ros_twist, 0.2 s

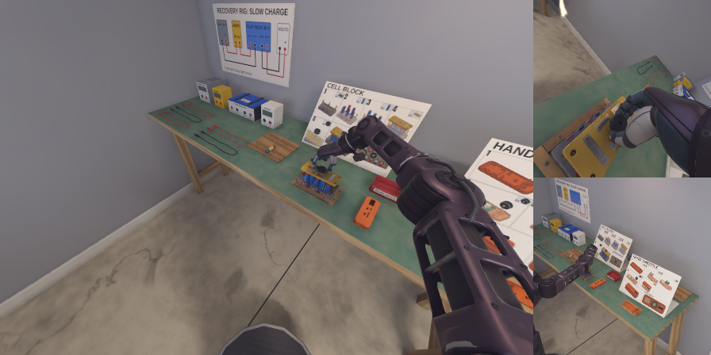R 646 -103 95, 0 0 -100, 28 96 0, 25, tips 12 20 105, 20 58 105, 5 58 105, -8 34 55, -18 33 50. Base. Camera 132 12 527, 70 12 -70, 17 -99 0

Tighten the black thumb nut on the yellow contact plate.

twist: {linear: {x: 0.000, y: 0.000, z: 0.000}, angular: {x: 0.00, y: 0.00, z: 0.00}}
gripper: {position: 0.007}
thumb: {thumb_x: 0.009, thumb_y: 0.075, thumb_z: -0.037}
index: {index_x: -0.006, index_y: -0.046, index_z: -0.014}
middle: {middle_x: 0.000, middle_y: -0.043, middle_z: -0.018}
ring: {ring_x: 0.000, ring_y: 0.000, ring_z: -0.007}
little: {little_x: 0.004, little_y: 0.000, little_z: -0.007}
cmd_vel: {linear: {x: 0.000, y: 0.000}, angular: {z: 0.00}}
